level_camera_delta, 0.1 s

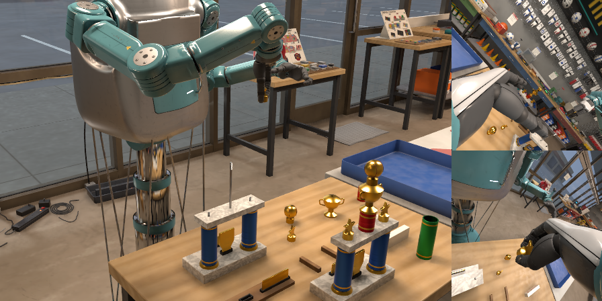R 96 325 1229, 0 100 1, 14 -1 99, 18, tips 16 29 124, 21 62 125, 4 62 125. L 212 352 1589, -37 -3 -93, -92 -14 37, 96, tips 15 12 123, 21 -106 124, 4 -106 125. Base. Camera 781, 0 36 93, 100 -1 0

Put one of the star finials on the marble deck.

R498503498500499500485t501514496i499491497m500495498 L501500501
